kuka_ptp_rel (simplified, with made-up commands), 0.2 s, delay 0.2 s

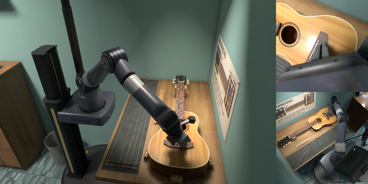R joints 37 58 53 29 66 -90, 614 -287 101, 34 31 -89, 67 -74 0, 5. Torso joints 527. Base. Camera 569 -975 816, -18 82 -54, 98 19 -4

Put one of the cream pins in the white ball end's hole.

PTP_REL {A1 -0.14, A2 -0.67, A3 -0.06, A4 -0.43, A5 0.54, A6 0.61}
GRIP(7.5)
